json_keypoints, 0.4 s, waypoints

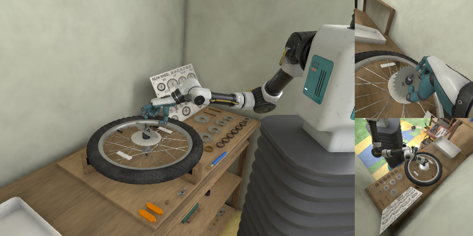R 495 -366 975, 36 15 -92, 93 -7 35, 31, tips 16 16 107, 16 79 107, 6 44 74, -10 40 66, -22 39 59. Base. Camera 484 584 1477, -9 -89 -45, -100 8 4
{"arm": {"points": [452.4, -383.9, 1086.0, 471.5, -364.4, 966.5, 518.8, -368.1, 984.1], "thumb": [15.9, 15.6, 107.0], "index": [15.8, 78.7, 107.2], "middle": [6.4, 43.6, 74.3], "ring": [-9.8, 40.1, 65.9], "little": [-21.6, 39.4, 59.1]}, "base": [0.0, 0.0, 0.000]}

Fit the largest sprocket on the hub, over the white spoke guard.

{"arm": {"points": [471.1, -393.0, 1098.5, 475.4, -386.7, 976.1, 520.8, -368.5, 989.1], "thumb": [15.8, 15.6, 106.9], "index": [15.7, 78.7, 107.2], "middle": [6.4, 43.9, 73.4], "ring": [-9.9, 40.1, 65.8], "little": [-21.4, 39.5, 58.8]}}
